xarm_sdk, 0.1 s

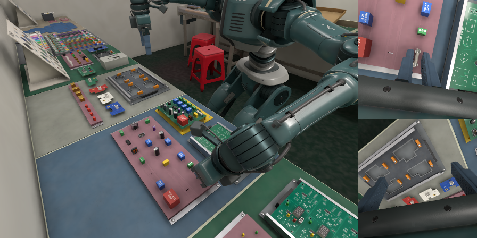R 485 -22 205, 0 0 -100, 0 100 0, 110. L 447 509 45, 17 -46 -87, -94 -34 -1, 15. Base. Camera 572 768 454, -20 -75 -63, -96 29 -4
right.set_servo_cartesian([484.9, -21.7, 205.0, 180.0, 0.0, 180.0])
right.set_gripper_position(850)
left.set_servo_cartesian([446.5, 508.8, 45.0, -179.2, -29.3, -70.7])
left.set_gripper_position(114)
base.move(0.0, 0.0, 0.0)

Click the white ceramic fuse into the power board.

right.set_servo_cartesian([484.6, -21.9, 205.0, 180.0, 0.0, 180.0])
left.set_servo_cartesian([446.2, 508.7, 38.5, -179.9, -30.0, -70.4])
